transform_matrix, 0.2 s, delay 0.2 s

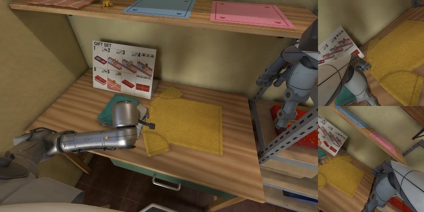R 389 -142 458, 0 0 -100, 100 0 0, 104, tips 9 -10 133, 25 112 135, 7 113 135, -11 113 131. L 462 196 109, -6 2 -100, -100 -8 5, 104, tips 9 10 133, 25 -112 135, 7 -113 135, -11 -113 131. Base. Head 16 49. Camera 130 22 671, 63 18 -75, 28 -96 0
right matrix: 0.000 1.000 0.000 0.389 1.000 0.000 0.001 -0.142 0.001 0.000 -1.000 0.458; gripper: 0.104; thumb: 0.009 -0.010 0.133; index: 0.025 0.112 0.135; middle: 0.007 0.113 0.135; ring: -0.011 0.113 0.131
left matrix: 0.075 -0.996 -0.055 0.462 -0.997 -0.077 0.025 0.196 -0.029 0.053 -0.998 0.109; gripper: 0.104; thumb: 0.009 0.010 0.133; index: 0.025 -0.112 0.135; middle: 0.007 -0.113 0.135; ring: -0.011 -0.113 0.131
base: 0.000 0.000 0.000
head: 0.280 0.849

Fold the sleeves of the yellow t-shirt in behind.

left matrix: 0.000 -1.000 -0.007 0.449 -1.000 0.000 0.001 0.151 -0.001 0.007 -1.000 0.112
head: 0.281 0.849
